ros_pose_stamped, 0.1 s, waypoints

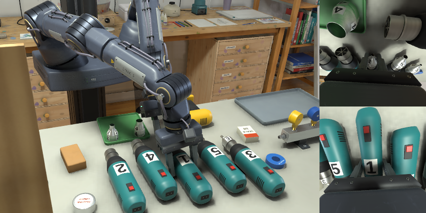R 717 -40 26, 14 11 -98, -16 -98 -14, 55. L 593 -19 33, 49 -8 -87, 17 99 0, 24. Camera 1245 -460 574, -74 47 -48, 52 85 4
right_pose: {position: {x: 0.7171, y: -0.0401, z: 0.0264}, orientation: {x: -0.992, y: 0.087, z: -0.067, w: 0.064}}
right_gripper: {position: 0.0546}
left_pose: {position: {x: 0.5931, y: -0.0192, z: 0.0334}, orientation: {x: 0.083, y: 0.963, z: -0.022, w: 0.254}}
left_gripper: {position: 0.0242}

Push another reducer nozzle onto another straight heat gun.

right_pose: {position: {x: 0.7168, y: -0.0394, z: 0.0244}, orientation: {x: -0.992, y: 0.092, z: -0.067, w: 0.064}}
right_gripper: {position: 0.0395}
left_pose: {position: {x: 0.5898, y: -0.0184, z: 0.0330}, orientation: {x: 0.080, y: 0.962, z: -0.022, w: 0.260}}
left_gripper: {position: 0.0235}
